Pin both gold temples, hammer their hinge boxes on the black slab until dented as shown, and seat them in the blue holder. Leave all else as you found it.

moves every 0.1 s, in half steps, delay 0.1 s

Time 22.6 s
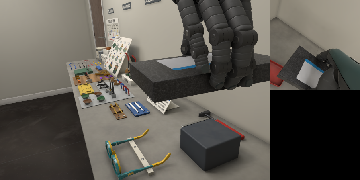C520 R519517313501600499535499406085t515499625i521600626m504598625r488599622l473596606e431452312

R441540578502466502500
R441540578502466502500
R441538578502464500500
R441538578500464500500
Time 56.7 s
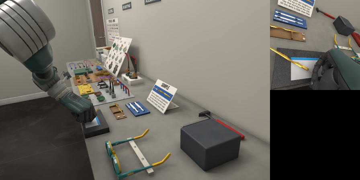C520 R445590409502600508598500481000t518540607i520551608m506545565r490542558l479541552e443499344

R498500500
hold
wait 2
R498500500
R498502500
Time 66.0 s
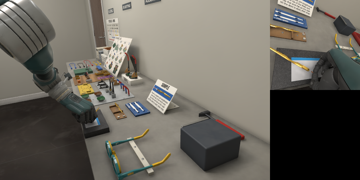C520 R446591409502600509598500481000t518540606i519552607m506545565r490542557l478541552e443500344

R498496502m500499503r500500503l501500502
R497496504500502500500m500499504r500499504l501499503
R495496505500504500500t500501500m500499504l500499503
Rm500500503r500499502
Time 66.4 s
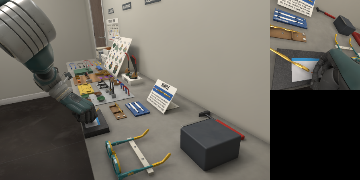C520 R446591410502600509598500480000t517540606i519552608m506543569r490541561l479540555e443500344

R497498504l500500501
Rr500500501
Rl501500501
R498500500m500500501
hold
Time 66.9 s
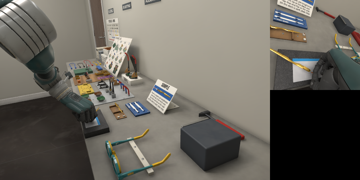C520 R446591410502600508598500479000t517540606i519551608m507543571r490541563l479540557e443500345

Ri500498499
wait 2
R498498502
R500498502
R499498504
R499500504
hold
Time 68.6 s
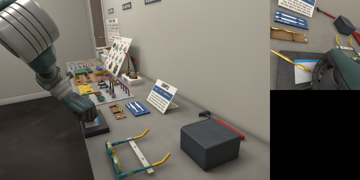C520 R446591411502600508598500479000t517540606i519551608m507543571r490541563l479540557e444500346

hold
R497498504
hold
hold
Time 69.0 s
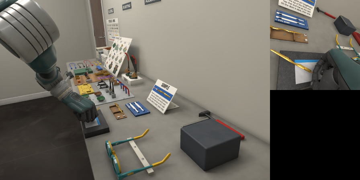C520 R446591412502600508598500479000t517540606i519551608m507543571r490541563l479540557e444500347

R498498502
hold
hold
hold
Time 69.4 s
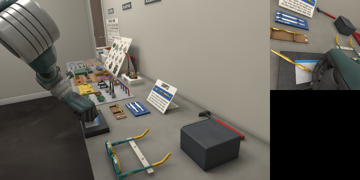C520 R446591412502600508598500479000t517540606i519551608m507543571r490541563l479540557e444500347

hold
R498500502
hold
R499498504
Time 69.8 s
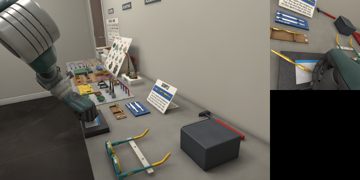C520 R446591412502600508598500479000t517540606i519551608m507543571r490541563l479540557e444500347

hold
hold
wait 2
Ri500499499
hold
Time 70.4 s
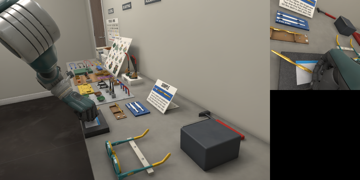C520 R447591412502600508598500479000t517540606i519551608m507543571r490541563l479540557e444500347

Rt500499500i500501500
Rt500498500
Rt500497500i500502500
Rt500493500i499508500m500500501r500500501l500500501
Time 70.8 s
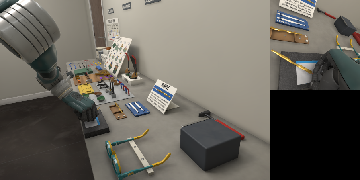C520 R447591412502600508598500479000t517538606i519552608m507543571r490541563l479540557e444500347

Ri499509500m500500502r500500502l500500502
Rt500497500m500500502
Rm500500502r500500502
Rl500499501
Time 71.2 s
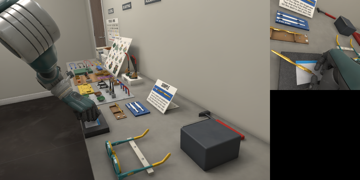C520 R447591412502600508598500479004t517533606i518561608m507543574r491541565l479539559e444500347

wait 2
R496496499t501499500
R496492499500498500500t501497500i500503500
R498486500500488500500t500496500i499503500
R500484502498474498500
R500486502496458497500t499493501i499506500
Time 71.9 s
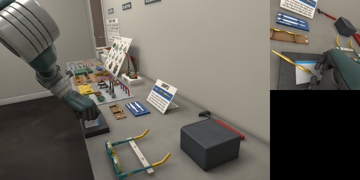C520 R446589412501600508599500485009t517530606i518564608m507543574r491541565l479539559e445498345

R499488506496446497500t500497500i500503499
R499490506498440498500t499494500i499506499e507458471
R499492506499438496500t500496500e506458473
R499496506499438496500e504462474
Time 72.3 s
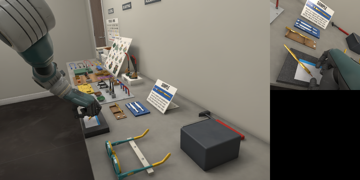C520 R447587413501600506597498524018t517524606i517570607m507543574r491541565l479539559e446491340

R499498508499438496500t500499500
R499498506499440496500
R499498506500440498500
R499500506501440496500
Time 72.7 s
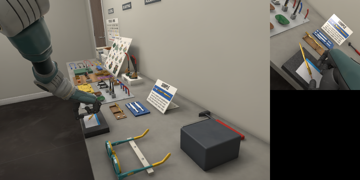C520 R447586414501600505577496564021t517522606i517572607m507543574r491541565l479539559e446485335

R499502506501438496500
R499504506501438496500e507476497
R499504506501442496500
R499504506502452498500
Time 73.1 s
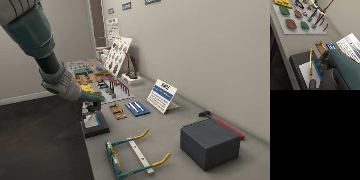C520 R447587415502600506541494591021t517522606i517572607m507543574r491541565l479539559e447480335

R497504506502462498500
R498502502500478498500
hold
hold
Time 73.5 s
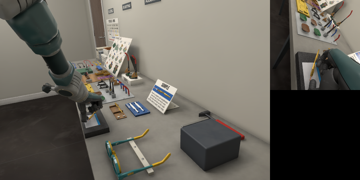C520 R447588416502600507519493598021t517522606i517572607m507543574r491541565l479539559e448480335

hold
hold
R498502502
R497506504
R497508504500502500500
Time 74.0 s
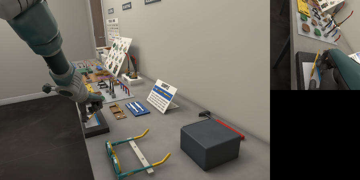C520 R447589416502600507519493598021t517522606i517572607m507543574r491541565l479539559e448480335

R498508502
R498508502
hold
R498502502
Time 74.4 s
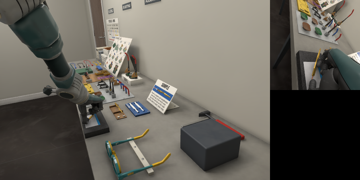C520 R447590416502600507520493598021t517522606i517572607m507543574r491541565l479539559e448482336

hold
hold
R496500499i500500501
R496502499
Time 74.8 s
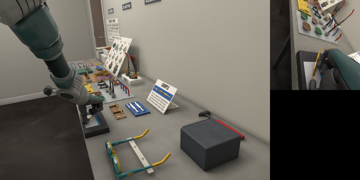C520 R447591416502600507520493598021t517522606i517572607m507543574r491541565l479539559e447482336

hold
hold
Rt500503500i500498501
Rt501508500i501492501
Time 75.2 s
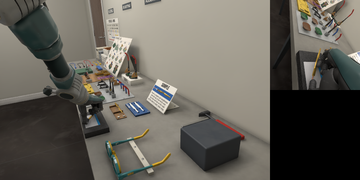C520 R447591416502600507520493598020t517523606i517571607m507543574r491541565l479539559e447482336

Rt500506500i500499500
R498502500t500502499i500498499m500500499r500500499l500501499
Rt500503498i500497498m500500497r499500497l501500497
R498500502500500500500t501504498i501494499l501500497
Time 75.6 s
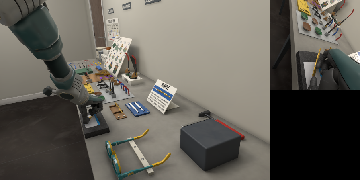C520 R447591416502600507520493598011t517529605i518566606m507543573r490541564l479539558e447482336

Rt501504499m500500497r500500497l501501497
Rt501505499i501495500m500500497r500500497l501501497
Rm500500497
Rt500506498i500495499m500500497r500500497l500500498
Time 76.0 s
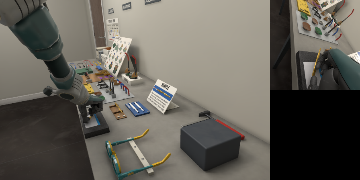C520 R447591416501600507520493598009t518530606i518564607m507543568r490541560l479540554e447482336

Rt500507497i500494498m500500497l500500498
Ri501494498m500500497r500501497l500500498
R498502500m500500497l500501498
Rm500501498
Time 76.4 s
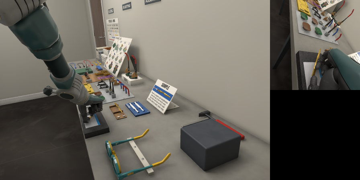C520 R447591416501600507520493598009t517530606i518564607m507543565r490541557l479540552e447482336

Rm500501498r500501499l500501499
Rm500501499l500501499
Rm500501499r499501499
Rr499501499
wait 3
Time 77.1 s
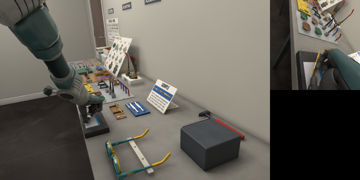C520 R448591416501600507520493598009t517530606i518564607m507545563r490543556l478542551e447482336

hold
hold
hold
hold
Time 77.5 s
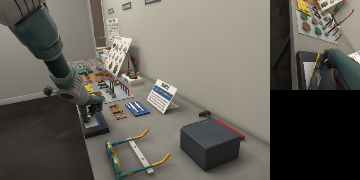C520 R448591416501600507520493598009t517530606i518564607m507545563r490543556l478542551e447482336

hold
hold
hold
hold
hold
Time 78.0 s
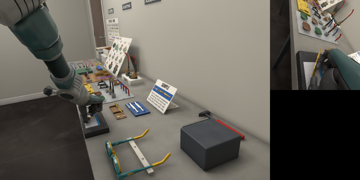C520 R448591416501600507520493598009t517530606i518564607m507545563r490543556l478542551e447482336

hold
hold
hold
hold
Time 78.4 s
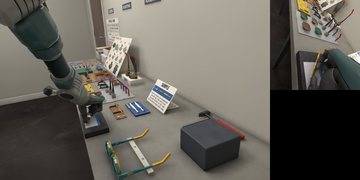C520 R448591416501600507520493598009t517530606i518564607m507545563r490543556l478542551e447482336

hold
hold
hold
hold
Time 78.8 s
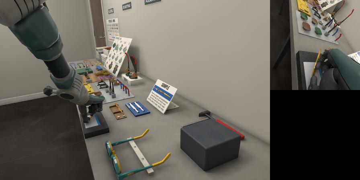C520 R448591416501600507520493598009t517531606i518564607m507545563r490543556l478542551e447482336

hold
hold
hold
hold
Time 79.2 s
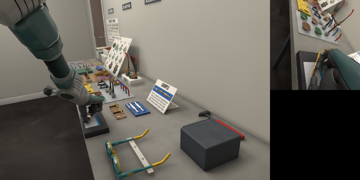C520 R448591416501600507520493598009t517531606i518564607m507545563r490543556l478542551e447482336

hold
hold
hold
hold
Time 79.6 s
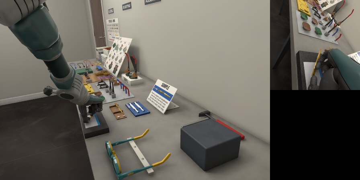C520 R448591416501600507520493598009t517531606i518564607m507545563r490543556l478542551e447482336

Rt501507498
hold
hold
hold
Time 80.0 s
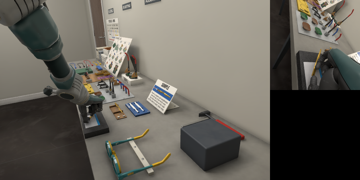C520 R448591416501600507520493598009t518531606i518564607m507545563r490543556l478542551e447482336

hold
hold
Rt500505498i501495499
Rt500502499i500498499
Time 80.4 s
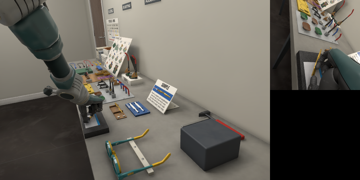C520 R448591416501600507520493598009t518531606i518564607m507545563r490543556l478542551e447482336

Rt500499500i500501500
Rt500498500
Rt500497501i500503501
Rt500496501i499504501
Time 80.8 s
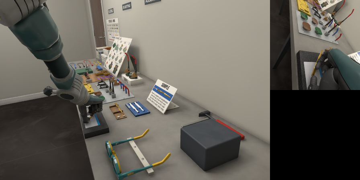C520 R448591416501600507520493598010t518530606i518564606m507545563r490543556l478542551e447482336

Rt500495501i499505501
Ri499505501
Rt500496501
hold
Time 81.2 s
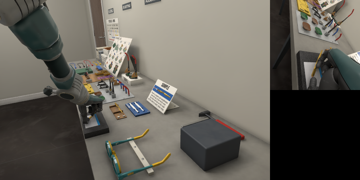C520 R448591416501600507520493598017t517526606i517569607m507545563r490543556l478542551e447482336

hold
R496498499
R496494499
R498490500
R498486502i500499500m500499503r500499502l500499501
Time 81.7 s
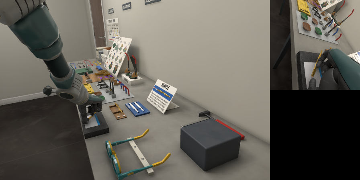C520 R447590416501600507520493598019t517524607i517570607m507545563r490543556l478542551e447482335

R498484502t500501499m500499506r501497503l501498505
R498484502r500498506l500499504
Rm500500506r500499504l501498504
Rm500500505l501499504
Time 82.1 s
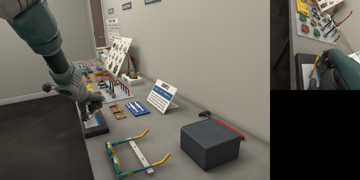C520 R447587416501600507520493598017t517525606i517569607m507544569r490540561l478540555e448480335

Rm500499505r500500502l501499504
Rr500500502l500500503
R498498500500502500500t499497500i499503500r500500502
R496500497498510502500r500500502
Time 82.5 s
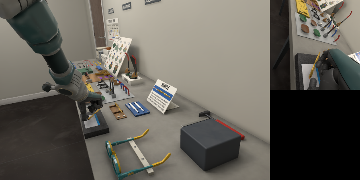C520 R447587416501600507521493598017t517525606i517570607m507543574r490540564l478539559e448480335

R495504495494516501500r500500502
R494502497496514501500r500500502
R496500499498506500500
hold
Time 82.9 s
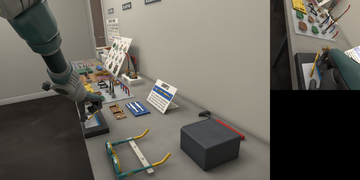C520 R447588416501600504529496596020t517522606i517572607m507543574r490540566l478539559e448480336

hold
R498502502
R498504502
R498508502
R498508502
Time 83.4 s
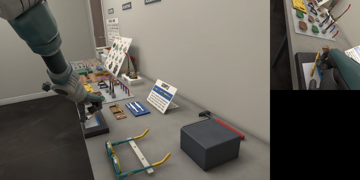C520 R447589416501600504529496596020t517522606i517572607m507543574r490540566l478539559e448480336

R498508500
R496506499
R496506499
hold
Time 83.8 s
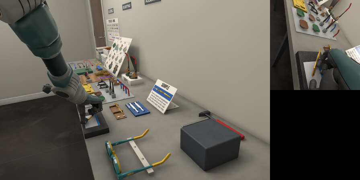C520 R447590416501600504529496596020t517522606i517572607m507543574r490540566l478539559e448482336

R498502502i500500501
hold
Ri500500502
hold
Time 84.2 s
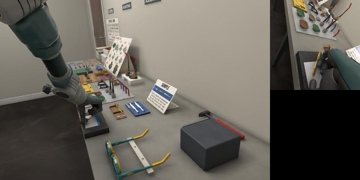C520 R447591416501600504529496596020t517522606i517571607m507543574r490540566l478539559e448482336

Rt501502500i500499501
Rt501508500i501493501
Rt501506501i500499501
Rt500502500i500498500m500500499r500500499l501500499
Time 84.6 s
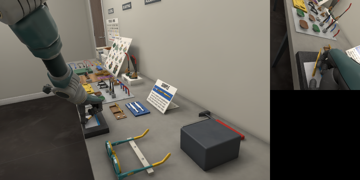C520 R447591416501600504529495596013t517527606i518566607m507543574r490540566l478539559e448482336

Rt500503498i500497499m500500497r500500497l501500497
Rt500504498i501495499
Rt501505498i501495499m500500497r500500497l501500497
Rt501505499i501495499m500500497r500500497l501501497
